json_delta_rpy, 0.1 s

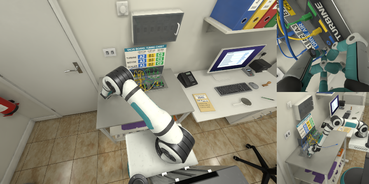R 696 264 920, 72 -27 -63, 21 96 -18, 14, tips 0 -4 144, 26 -8 108, 16 21 108, -5 14 146, 20 7 93. Base. Camera 15 175 1731, 58 -12 -81, -20 -98 0

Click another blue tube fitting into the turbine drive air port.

{"arm": {"position": {"x": -2.7, "y": -5.4, "z": -2.7}, "rotation": {"roll": -0.3, "pitch": 0.1, "yaw": 0.2}}}
